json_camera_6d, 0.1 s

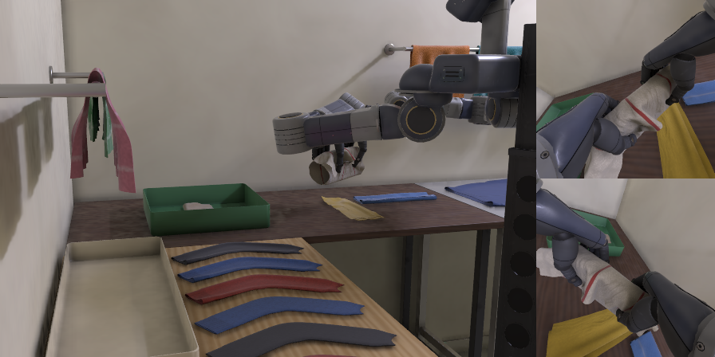R 265 -49 1912, -15 99 1, -89 -14 43, 18, tips 17 34 123, 20 70 125, 4 63 123, -12 62 122, -28 65 110. L 201 -35 1837, 14 92 36, 58 22 -79, 20, tips 16 -27 125, 21 -69 126, 4 -56 125, -12 -55 121, -28 -58 109. Base. Camera 468, 0 -98 -19
{"right": {"position": [0.265, -0.049, 1.912], "rotation": [-0.425, -0.052, -0.904, -0.893, -0.141, 0.428], "gripper": 0.018, "thumb": [0.017, 0.034, 0.123], "index": [0.020, 0.070, 0.125], "middle": [0.004, 0.063, 0.123], "ring": [-0.012, 0.062, 0.122], "little": [-0.028, 0.065, 0.110]}, "left": {"position": [0.201, -0.035, 1.837], "rotation": [0.804, -0.316, 0.503, 0.577, 0.216, -0.788], "gripper": 0.020, "thumb": [0.016, -0.027, 0.125], "index": [0.021, -0.069, 0.126], "middle": [0.004, -0.056, 0.125], "ring": [-0.012, -0.055, 0.121], "little": [-0.028, -0.058, 0.109]}, "base": [0.000, 0.000, 0.000]}

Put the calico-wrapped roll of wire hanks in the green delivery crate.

{"right": {"position": [0.265, -0.050, 1.912], "rotation": [-0.420, -0.052, -0.906, -0.895, -0.142, 0.423], "gripper": 0.003, "thumb": [0.017, 0.049, 0.118], "index": [0.020, 0.057, 0.122], "middle": [0.004, 0.062, 0.123], "ring": [-0.012, 0.062, 0.122], "little": [-0.028, 0.064, 0.110]}, "left": {"position": [0.201, -0.036, 1.836], "rotation": [0.805, -0.316, 0.502, 0.576, 0.215, -0.789], "gripper": 0.005, "thumb": [0.015, -0.031, 0.124], "index": [0.021, -0.066, 0.125], "middle": [0.004, -0.056, 0.125], "ring": [-0.012, -0.055, 0.121], "little": [-0.028, -0.057, 0.109]}, "base": [0.005, 0.001, 0.019]}
